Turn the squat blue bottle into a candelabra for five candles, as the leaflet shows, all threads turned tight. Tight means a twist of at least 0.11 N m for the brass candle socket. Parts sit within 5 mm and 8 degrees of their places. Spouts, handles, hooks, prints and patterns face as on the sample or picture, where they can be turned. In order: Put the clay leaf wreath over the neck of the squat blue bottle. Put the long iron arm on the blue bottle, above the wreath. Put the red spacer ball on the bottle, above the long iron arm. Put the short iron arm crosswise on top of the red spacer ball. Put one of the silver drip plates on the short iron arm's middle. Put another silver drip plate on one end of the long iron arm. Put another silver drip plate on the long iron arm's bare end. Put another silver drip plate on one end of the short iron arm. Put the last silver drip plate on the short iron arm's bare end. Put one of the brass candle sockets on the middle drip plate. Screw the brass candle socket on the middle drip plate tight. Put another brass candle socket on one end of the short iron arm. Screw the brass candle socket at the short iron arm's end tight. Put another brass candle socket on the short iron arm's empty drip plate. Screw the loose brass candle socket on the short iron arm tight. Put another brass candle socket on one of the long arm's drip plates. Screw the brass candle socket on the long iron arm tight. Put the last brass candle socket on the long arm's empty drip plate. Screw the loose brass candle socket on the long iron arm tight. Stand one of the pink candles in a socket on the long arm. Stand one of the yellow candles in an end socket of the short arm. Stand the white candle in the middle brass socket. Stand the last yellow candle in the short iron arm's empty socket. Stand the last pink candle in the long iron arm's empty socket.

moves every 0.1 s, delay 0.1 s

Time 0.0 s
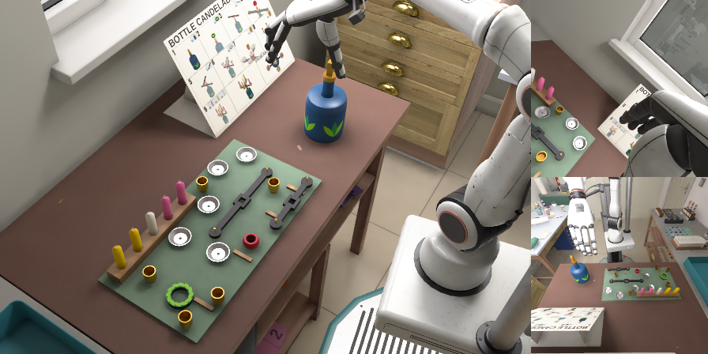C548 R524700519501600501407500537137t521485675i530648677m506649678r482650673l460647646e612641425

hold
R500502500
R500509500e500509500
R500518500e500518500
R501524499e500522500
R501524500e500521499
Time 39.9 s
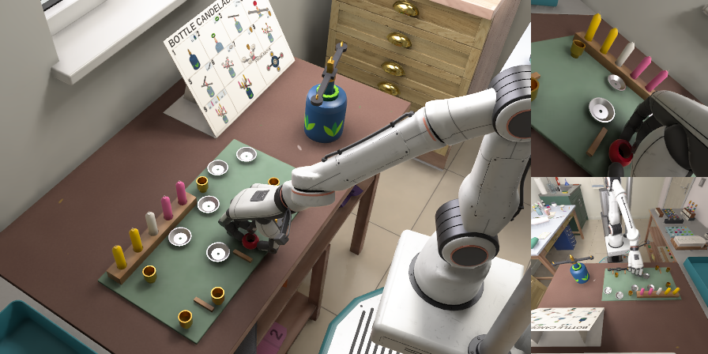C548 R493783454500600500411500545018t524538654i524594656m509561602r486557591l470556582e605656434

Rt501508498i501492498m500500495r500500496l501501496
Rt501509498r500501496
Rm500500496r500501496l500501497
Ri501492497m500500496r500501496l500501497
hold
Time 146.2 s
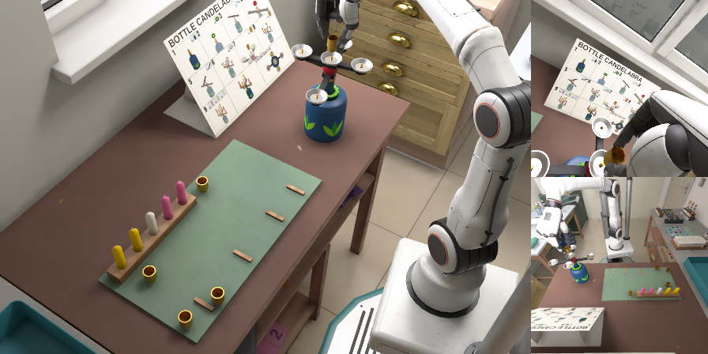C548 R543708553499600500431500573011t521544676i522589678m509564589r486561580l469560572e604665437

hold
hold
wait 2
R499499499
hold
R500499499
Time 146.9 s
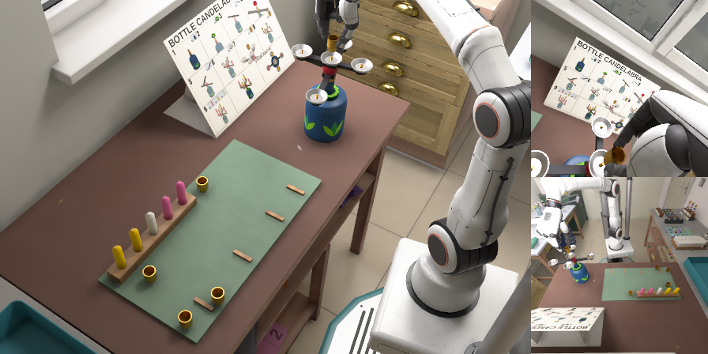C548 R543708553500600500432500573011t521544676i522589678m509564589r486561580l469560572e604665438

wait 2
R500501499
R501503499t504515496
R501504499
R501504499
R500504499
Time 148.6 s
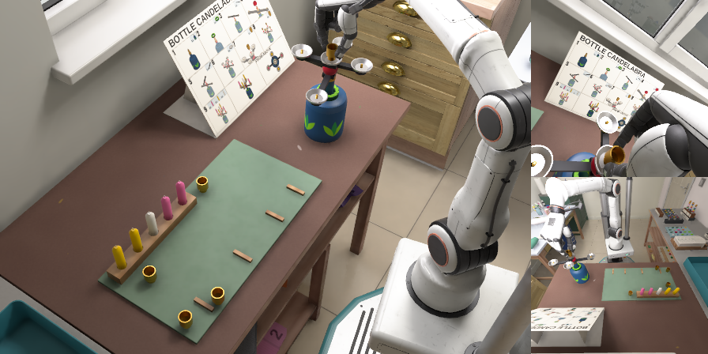C548 R543714552500600500432500573011t522544677i522589678m509564589r486561580l469560572e605665436

R500501499
hold
R500501499
hold
Rt501508498i501492498m500500502r500499501l500500501
Rt500496500i500504500m500500503r500499503l500499502
Rt498495500i502505500m500499504r500499504l501499503
Rt492497500i508502500m500499504l501499503
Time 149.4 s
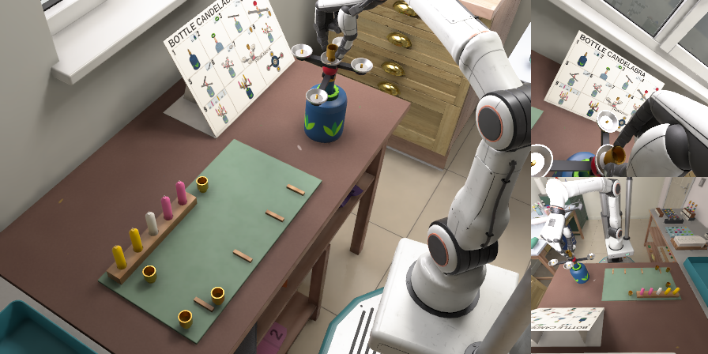C548 R543715553500600501432500573012t522544676i522590678m509564590r486560581l468559573e605665436

Rt485503500i514497500r500500503
Rt483508500i516492500m500500502l501500502
Rt488510500i511491500m500500502r500500502
Rt498511500i502490499m500500502l500500502
Rt508514499i495487497m500500502r500499501
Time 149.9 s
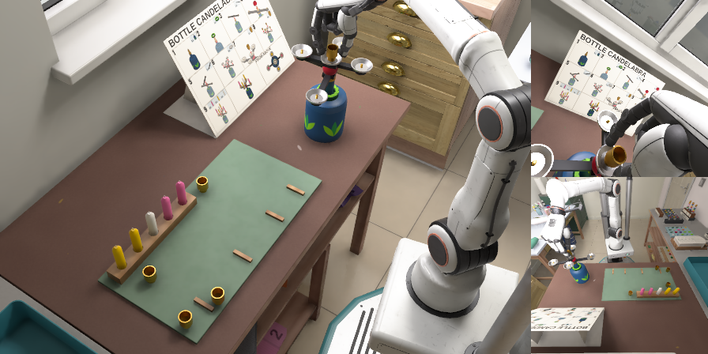C548 R543715552500600500432500573006t503547677i541586678m509563595r486559585l469558577e605665436

Rt512515498i492485496r500499501
Rt514509499i494490497r500500501
Ri494490496m500500501r500500501
Rt514509498i494490495
Rt514510497i493490495l501500501
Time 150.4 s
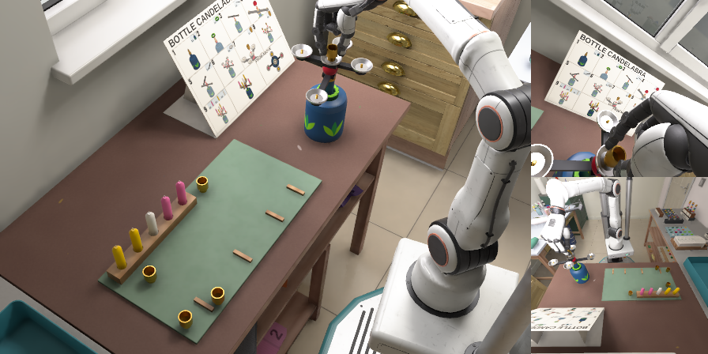C548 R543715553500600501432500573000t507551677i537582678m509563597r486559587l469558578e605665436

Rt515511496i493489495
Rt515513496i493488495r500500501
Rt514514495i493487495
Rt513516495m500500501
Ri497485495
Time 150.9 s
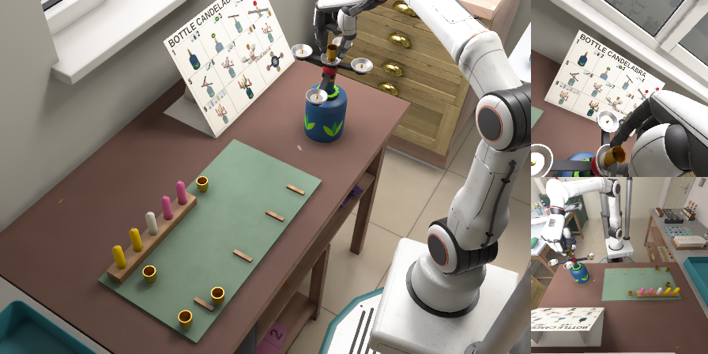C548 R543715553500600500432500573009t516545677i527588678m509563598r486559588l470558579e605665436

Rt503499499i498501500
Rt500496499i499504500
Rt499496500i500505500
Rt494498500i505503500
Rt487502500i512499500
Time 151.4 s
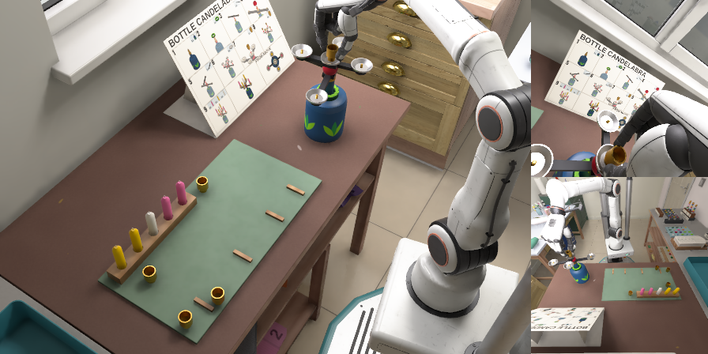C548 R543715552500600500432500573015t522541677i523592678m509563599r486559588l470558579e605665436

Rt483507500i516493500
Rt485509500i514491500
Rt494510500i505491499
Rt505512499i497488498
Rt512515498i493485496
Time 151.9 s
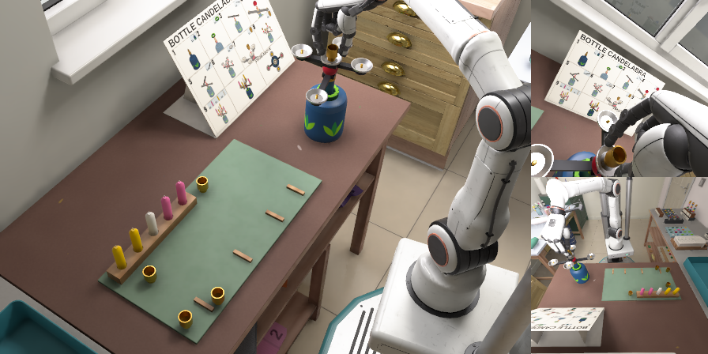C548 R543715552500600500432500573003t502549677i541584678m509563599r486559588l470558579e605665436

Rt514510499i494489497
Ri494490496
Rt513509498i493490495
Rt514510497i493490495
Rt515511496i493489495
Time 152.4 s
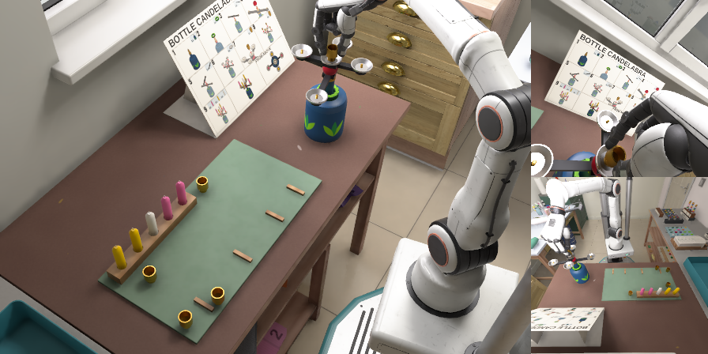C548 R543715552500600500432500573002t507550677i537583678m509563599r486559588l470558579e605665436

Rt514513496i493488495
Rt513514495i493487495
Rt512515495i494486495
Rt511516495i496485495
Rt503500500i496501500
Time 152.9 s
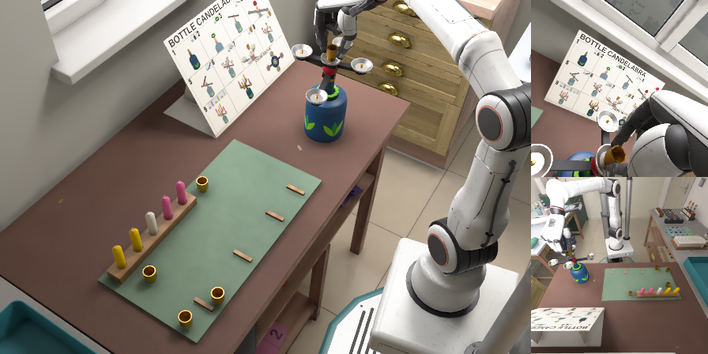C548 R543715553500600501432500573009t519545677i526588678m509563599r486559588l470558579e605665436

Rt501497499i499504500
Rt500495499i500505500
Rt497497499i503503499
Rt490500500i509500500
Rt484505500i515496500
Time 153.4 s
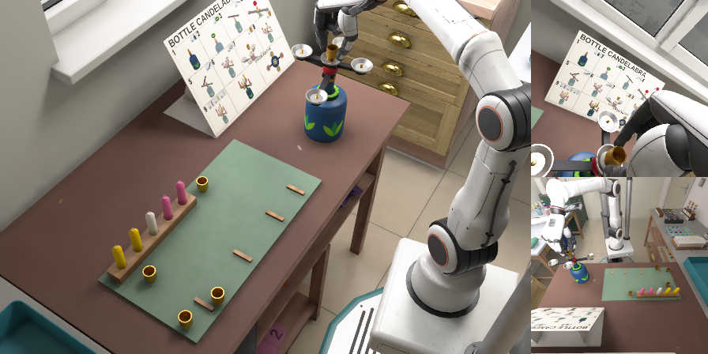C548 R543715552500600500432500573017t521540676i523593678m509563599r486559588l470558579e605665436

Rt483509500i515492500
Rt490509500i509491500
Rt501511500i501489499
Rt510514499i494486497
Rt512515498i492485495
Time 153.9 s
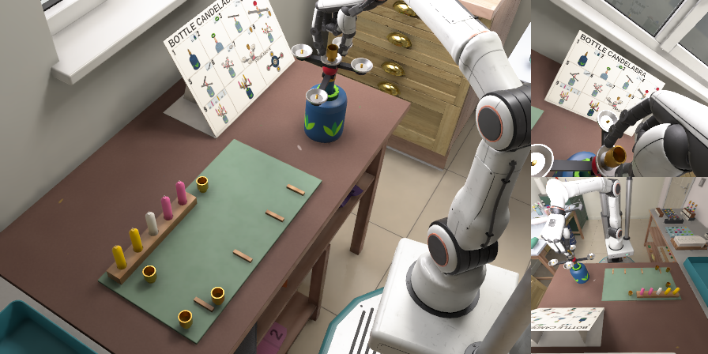C548 R543715552500600500432500573001t503551677i541582678m509563599r486559588l470558579e605665436

Rt513509499i494490496
Rt514509498i494490496
Rt515509498i494490496
Rt514511497i493490495
Rt514512496i493489495
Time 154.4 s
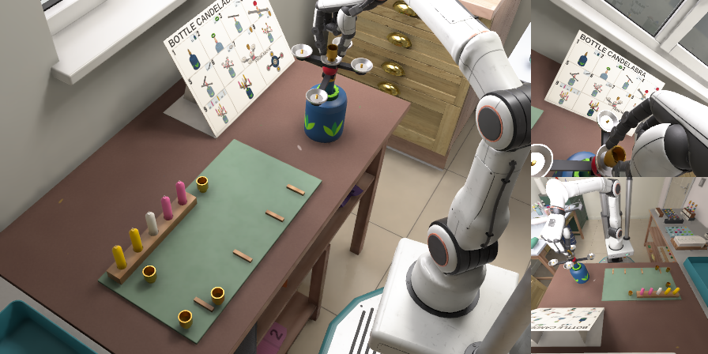C548 R543715553500600501432500573003t509549677i536583678m509563599r486559588l470558579e605665436

Rt514513495i493488494
Rt513515495i493487495
Rt512516495
Rt510517495i497485495
Rt503498499i498502500
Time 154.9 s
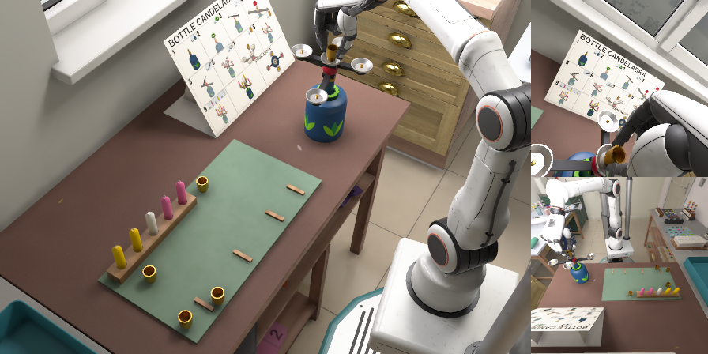C548 R543715553500600500432500573010t519545677i524588678m509563599r486559588l470558579e605665436

Rt501495499i499505500
Rt499496500i501505500
Rt493498500i507502500
Rt486503500i513497500
Rt482508500i516493500
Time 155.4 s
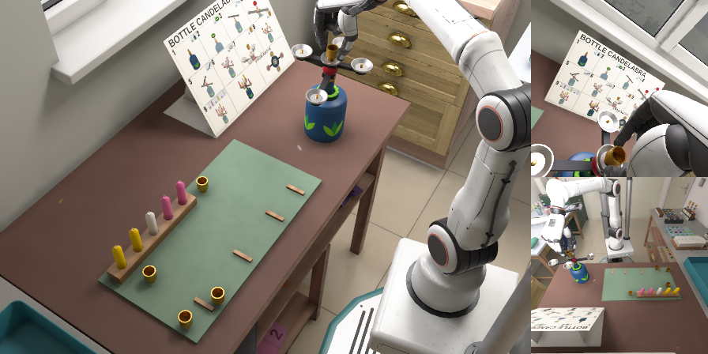C548 R543715552500600500432500573017t520540677i525593678m509563599r486559588l470558579e605665436

Rt487510500i512491500
Rt497510500i504491499
Rt507513499i496487497
Rt511515498i492485496
Rt513509499i494490497
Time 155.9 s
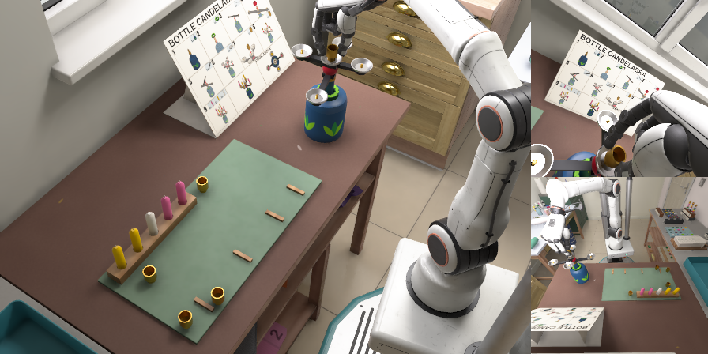C548 R543715552500600500432500573000t504552677i540581677m509563599r486559588l470558579e605665436

Rt513509499i494490497
Rt514509498i494490496
Rt513510497i493490495
Rt514512496i493489495
Rt514513496i493488495
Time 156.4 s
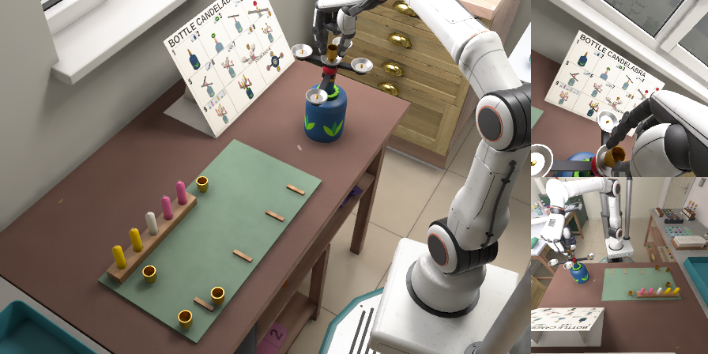C548 R543715553500600500432500573004t509549677i535584678m509563599r486559588l470558579e605665436

Rt514514495i493487495
Rt513516495i494486495
Rt511517495
Rt504500499i498501499
Rt501497499i499504500
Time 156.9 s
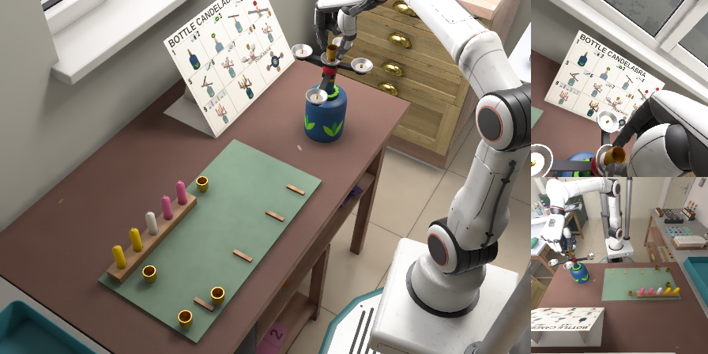C548 R543715553500600501432499573011t521544677i523588678m509563599r486559588l470558579e605665436

Rt500496499i500505500
Rt496497500i504503500
Rt489501500i511499500
Rt483506500i516494500
Rt484509500i515491500
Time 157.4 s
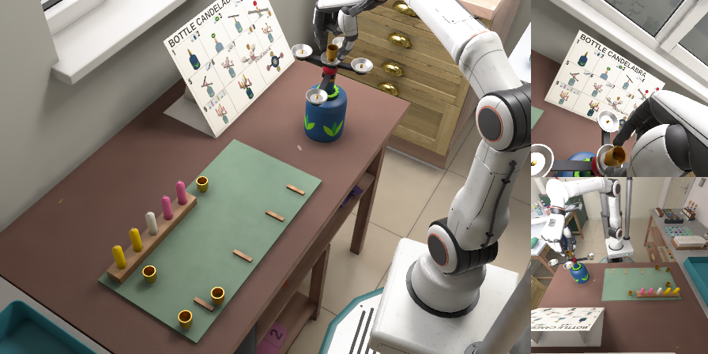C548 R543715552500600500432500573017t517540677i528593678m509563599r486559588l470558579e605665436

Rt492510500i507491499
Rt503512499i498489498
Rt511515498i493486496
Rt512514498i493486496
Rt513509499i494490497
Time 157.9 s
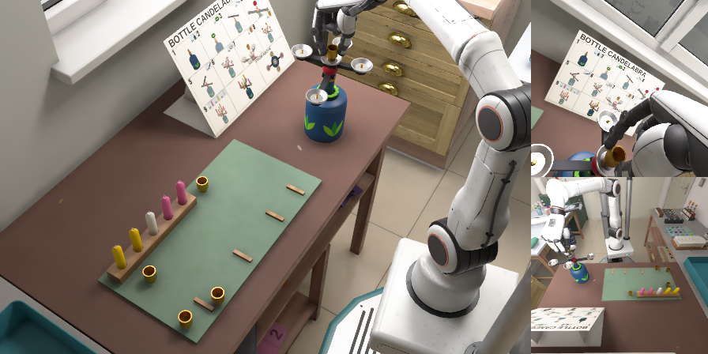C548 R543715552500600500432500573000t504553677i539581677m509563599r486559588l470558579e605665436

Rt514509498i494490496
Rt514509498i493490496
Rt515510497i493490495
Rt515512496i492489495
Rt515513495i492488494
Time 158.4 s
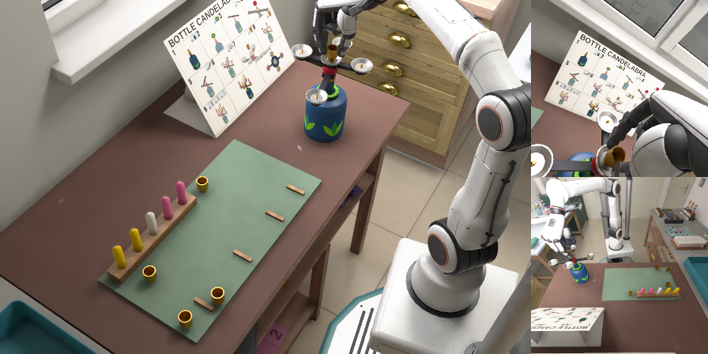C548 R543715553500600500432500573005t509548677i534585678m509563599r486559588l470558579e605665436

Rt514515495i494486495
R500500499t511517495i496485495
Rt508517495
Rt500498500i498503500
Rt499495499i500505500
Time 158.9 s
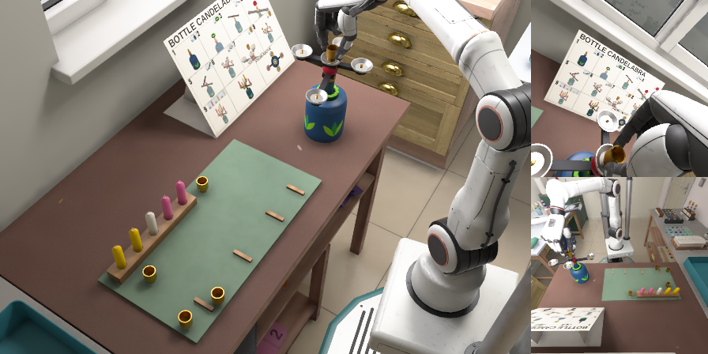C548 R543715553500600501432500573010t523545677i522588678m509563599r486559588l470558579e605665436

Rt497495499i502505500
Rt491498500i508502500
Rt485504500i514497500
Rt483509500i516492500
Rt489510500i511491500
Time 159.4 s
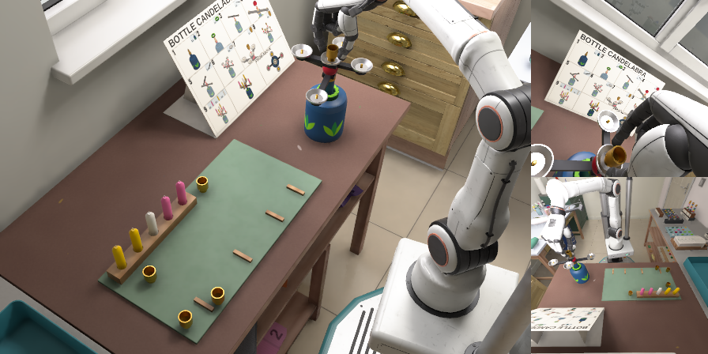C548 R543715552500600500432500573016t513541677i531592678m509563599r486559588l470558579e605665436

Rt498511500i502490499
Rt508513499i495487497
Rt512515498i492485496
Rt514509499i494490497
Ri494490496
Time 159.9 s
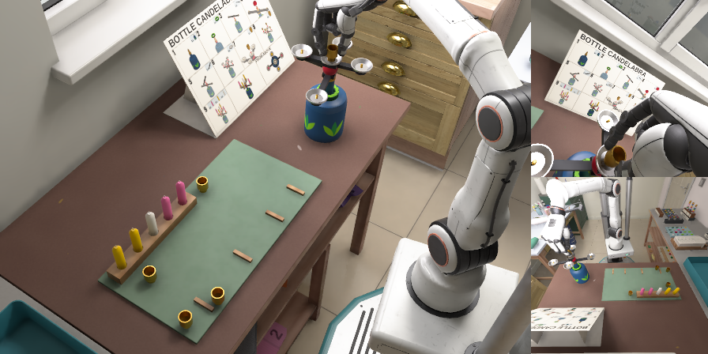C548 R543715552500600500432500573000t504552677i539581678m509563599r486559588l470558579e605665436

Rt514509498i494490496
Rt514511497i494490495
Rt514512496i493489495
Rt514513495i493488494
Rt514514495i493487495
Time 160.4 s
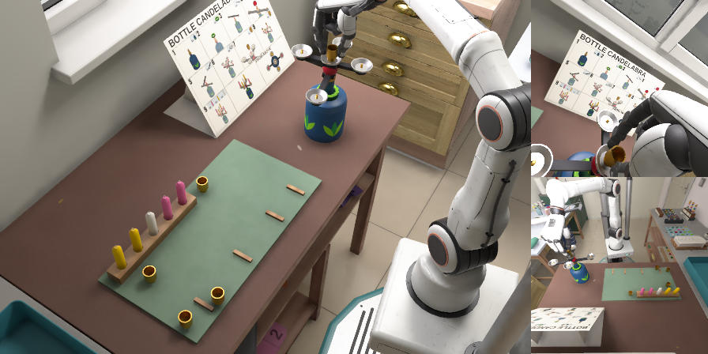C548 R543715553500600500432500573006t512547677i533585678m509563599r486559588l470558579e605665436

Rt512516495i494486495
Rt510517495
Rt503499499i498502500
Rt501496499i500505500
Rt500496499i500505500
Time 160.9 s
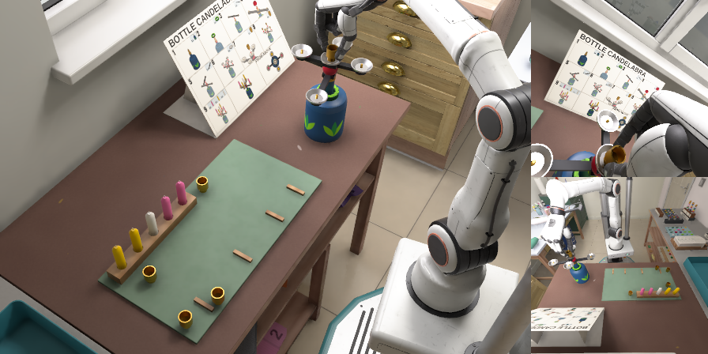C548 R543716553500600501432500573011t522544677i522589678m509563599r486559588l470558579e605665436

Rt495498500i505503500
Rt487502500i512498500
Rt482507500i516493500
Rt485509500i514491500
Rt494510500i505491499
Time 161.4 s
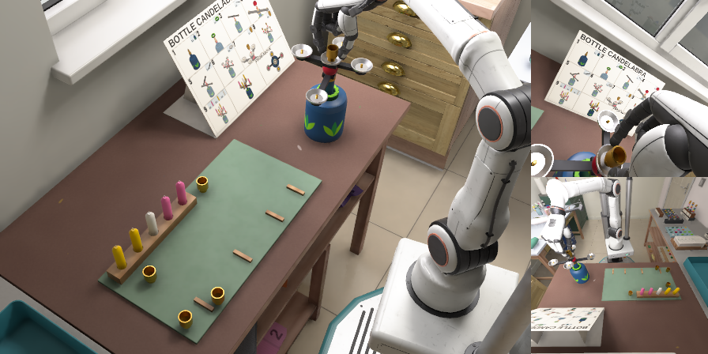C548 R543715552500600500432500573013t509543676i535590678m509563599r486559588l470558579e605665436

Rt505512499i497488497
Rt511515498i492485496
Rt514509499i494489497
Ri495490497
Rt514509498i495490496
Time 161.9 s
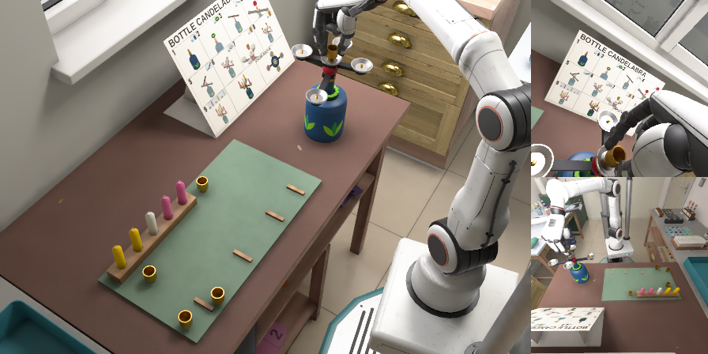C548 R543715552500600500432500573000t505552677i538581678m509563599r486559588l470558579e605665436

Rt513510497i493490495
Rt514511497i492490495
Rt515512496i492489495
Rt515514495i493488495
Rt513515495i494486495
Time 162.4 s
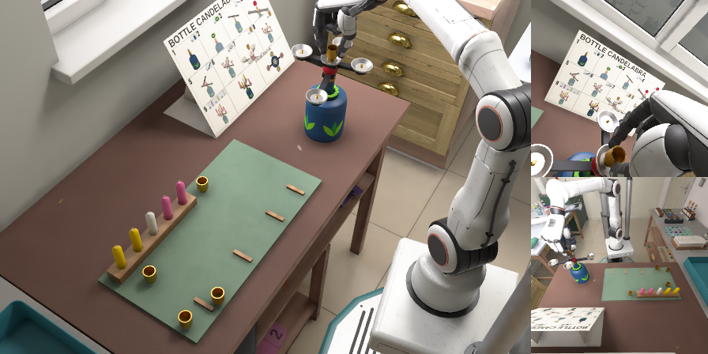C548 R543715553500600500432500573007t512547677i531586678m509563599r486559588l470558579e605665436

Rt512517495i496485495
Rt504500500i496501500
Rt502498499i499503500
Rt501496499i500505500
Rt498497500i503503500
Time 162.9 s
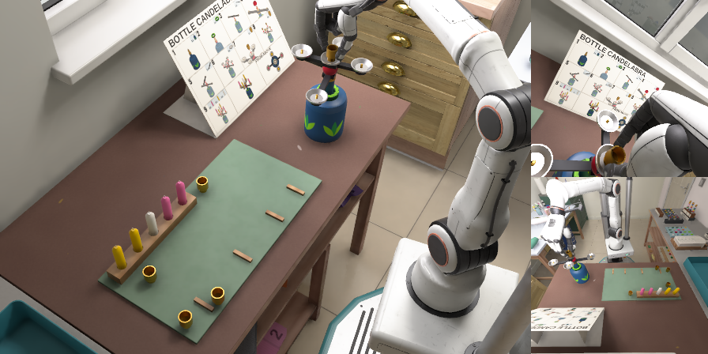C548 R543715553500600501432500573013t521543677i522590678m509563599r486559588l470558579e605665436

Rt490500500i509500500
Rt484505500i515495500
Rt483509500i516492500
Rt490509500i509491500
Rt501511499i500490498
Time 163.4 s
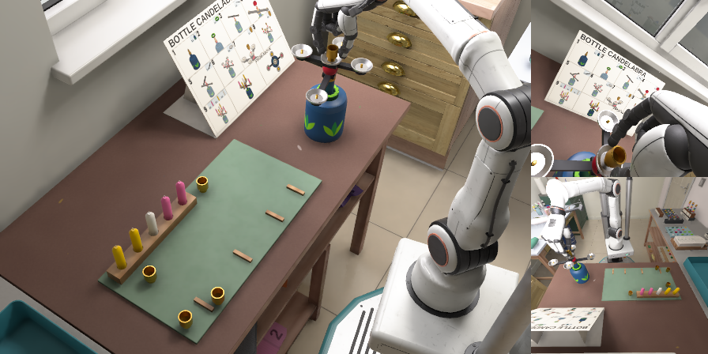C548 R543715552500600500432500573010t506545677i538588678m509563599r486559588l470558579e605665436

Rt510514498i494486496
Rt512515498i493486495
Rt513509499i494490497
Rt513509499
Rt514509498i494490496
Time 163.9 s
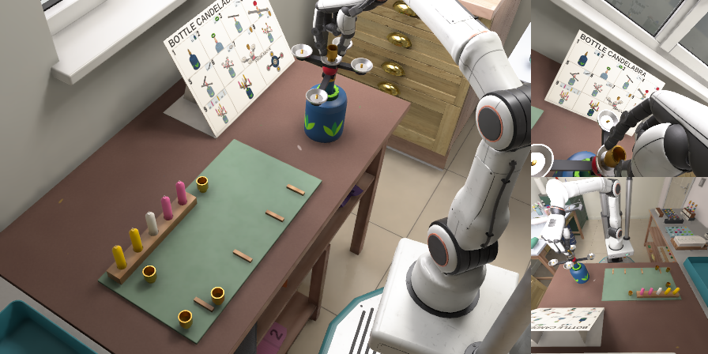C548 R543715552500600500432500573000t505552677i538581678m509563599r486559588l470558579e605665436

Rt514510497i493489495
Rt515511496i492489495
Rt515513496i492488495
Rt514515495i493487495
Rt513516495i495486495
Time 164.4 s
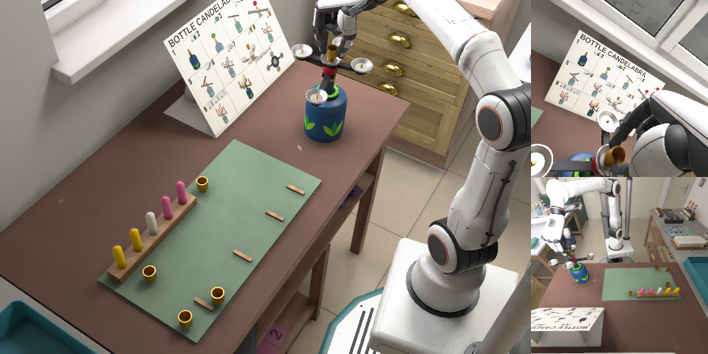C548 R543715553500600500432500573008t513546677i529587678m509563599r486559588l470558579e605665436

Rt511517495
Rt502499499i498502499
Rt499496499i499505500
Rt498496499i501505500
Rt493498500i507502500
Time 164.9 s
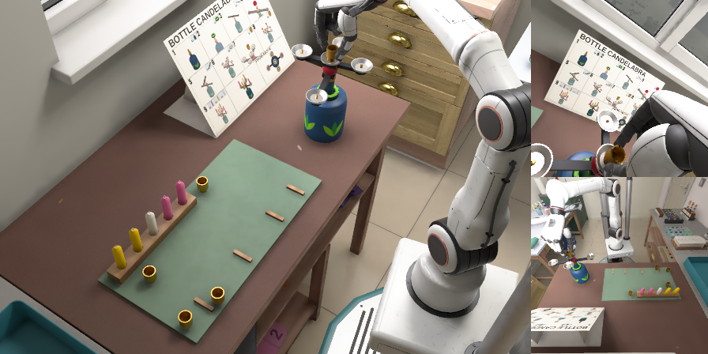C548 R543716553500600500432500573013t522543677i522591678m509563599r486559588l470558579e605665436

Rt486502500i513498500
Rt482507500i516493500
Rt487510500i512491500
Rt496511500i504490499
Rt507513499i496487497
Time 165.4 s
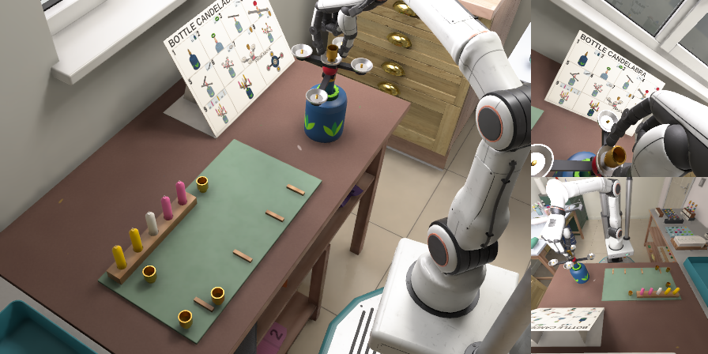C548 R543715552500600500432500573007t503546677i540587678m509563599r486559588l470558579e605665436

Rt512515498i493485496
Rt514510499i494490497
Ri494490497
Rt514509498i494490496
Rt514511497i493490495
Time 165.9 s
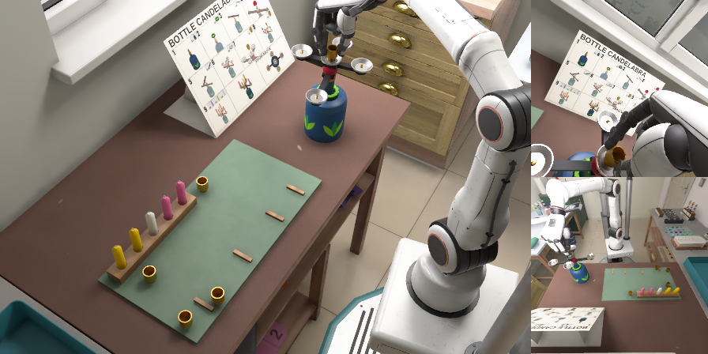C548 R543715553500600501432500573001t507550677i538582678m509563599r486559588l470558579e605665436

Rt514512496i492489495
Rt514513496i492489495
Rt513514495i493487495
Rt512516495i495486495
Rt511517495i497485495
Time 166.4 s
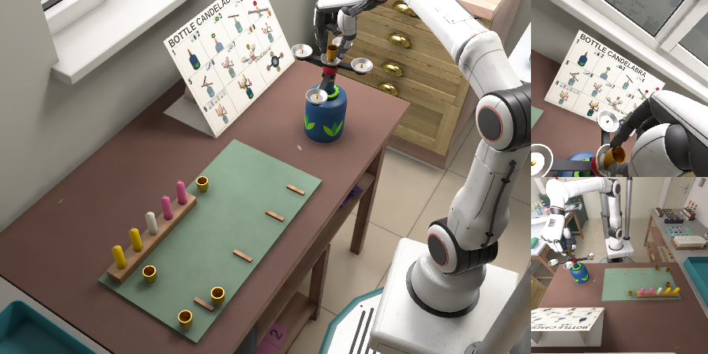C548 R543715553500600500432500573009t516545677i527587678m509563599r486559588l470558579e605665436

Rt503499499i497501499
Rt501497499i499504500
Rt500496499i500505500
Rt496497500i504503500
Rt489500500i511500500
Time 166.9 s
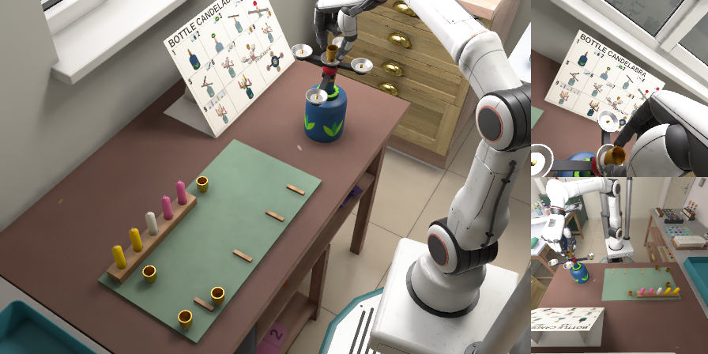C548 R543716552500600500432500573014t522542676i522592678m509563599r486559588l470558579e605665436

Rt483506500i516495500
Rt484509500i515492500
Rt492510500i507491500
Rt503512499i498488498
Rt511515498i493485496
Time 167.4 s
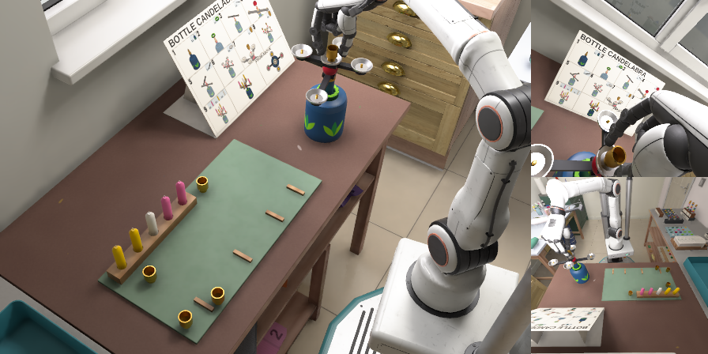C548 R543715552500600500432500573005t502548677i541585678m509563599r486559588l470558579e605665436

Rt512514498i493486496
Rt513509499i494490496
Rt514509499
Rt514509498i493490496
Rt514511496i492490495
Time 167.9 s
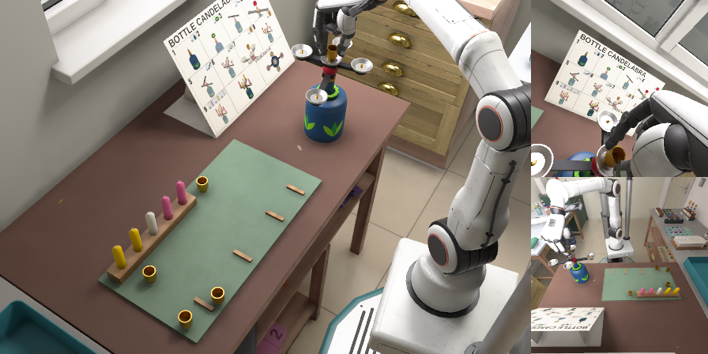C548 R543715553500600501432500573001t507551677i537582678m509563599r486559588l470558579e605665436

R500500499t515512496i492489495
Rt514514495i493488494
Rt513515495i494486495
Rt512516495
hold
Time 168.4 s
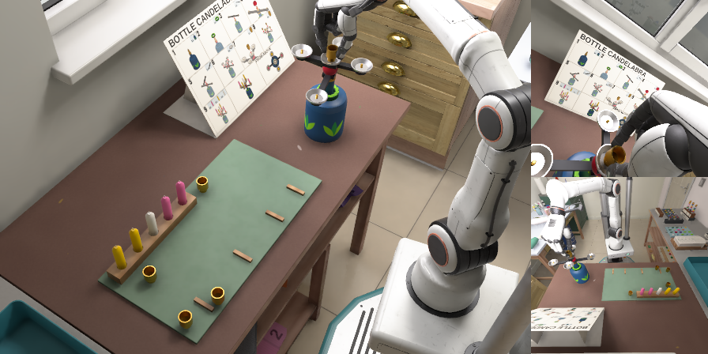C548 R543716553500600500432500573009t517545677i525588678m509563599r486559588l470558579e605665436

Rt502498499i499502500
Rt500495499i499505500
Rt498496500i501505500
Rt492499500i508502500
Rt485504500i514497500
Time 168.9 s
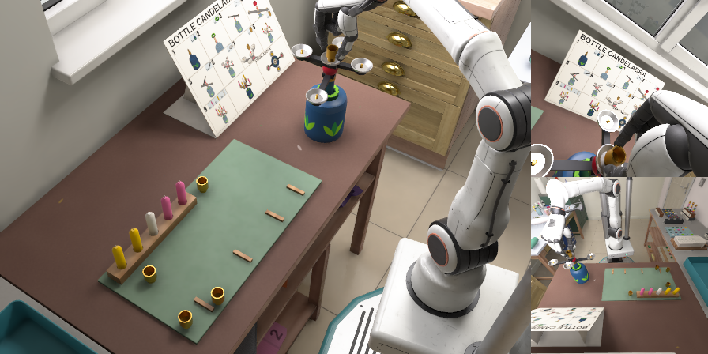C548 R543716552500600500432500573016t521541676i522593678m509563599r486559588l470558579e605665436

Rt483508500i516492500
Rt488509500i511491500
Rt498511500i502490499
Rt508514499i495487497
Rt512515498i492485495
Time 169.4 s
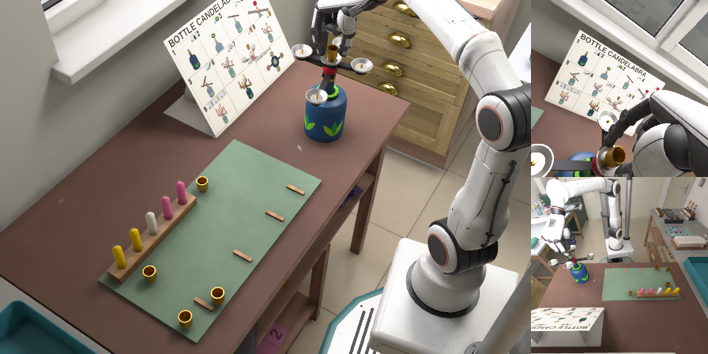C548 R543716552500600500432500573002t502550677i541583678m509563599r486559588l470558579e605665436

Rt513509499i494490497
Rt514508498
Rt514509498i494490496
Rt514510497i494489495
R500500499t514512496i493489494
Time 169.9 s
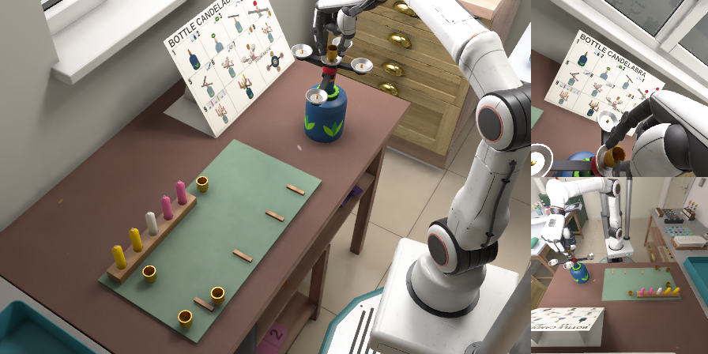C548 R543715553500600501432500573002t508550677i537583678m509563599r486559588l470558579e605665436

Rt515513496i493488495
Rt514514495i493487495
Rt513516495i494486495
Rt511517495
Rt504499500i497502500
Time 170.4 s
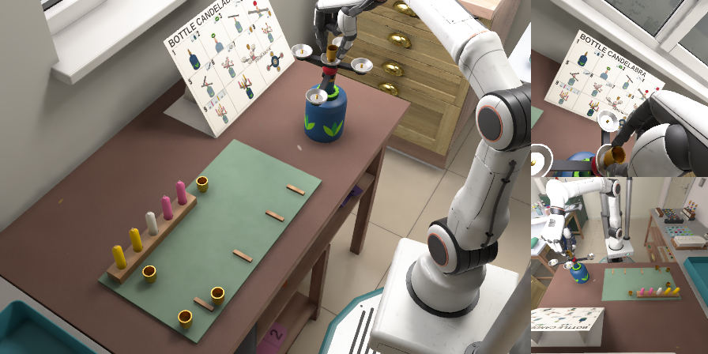C548 R543716553500600501432500573010t518544677i525588678m509563599r486559588l470558579e605665436

Rt501496499i499504500
Rt499496499i500505500
Rt494498500i505502500
Rt487502500i512499500
Rt483507500i516494500
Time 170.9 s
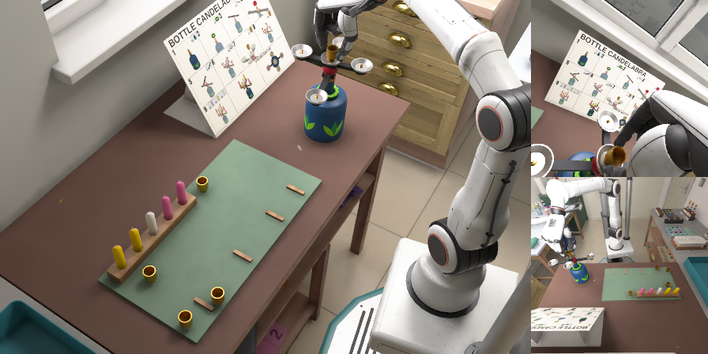C548 R543716552500600500432500573017t520540677i524593678m509563599r486559588l470558579e605665436

Rt485509500i514492500
Rt495510500i506491499
Rt505512499i497488498
Rt512515498i493485496
Rt514510499i494489497
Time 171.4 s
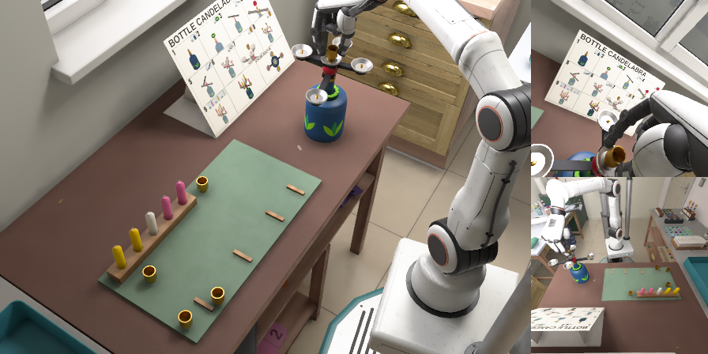C548 R543716552500600500432500573000t504552677i540582677m509563599r486559588l470558579e605665436

hold
Rt514509498i494490496
Rt514510497i493490495
Rt515511497i492489495
Rt515512496i492488495
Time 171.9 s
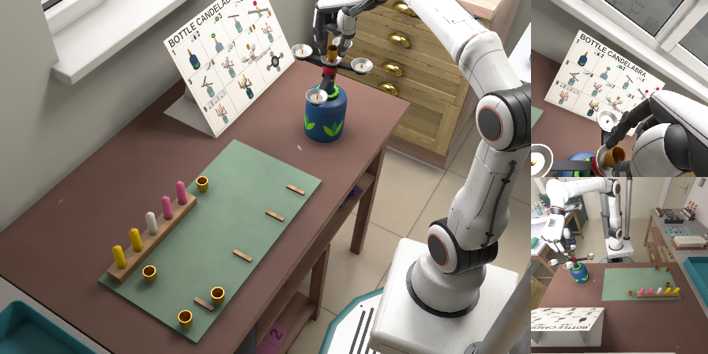C548 R543716553500600500432500573003t508549677i536584678m509563599r486559588l470558579e605665436

Rt515514495i493487495
Rt513516495i494486495
Rt510517495i496485495
Rt503500499i496501499
Rt501497499i499503500
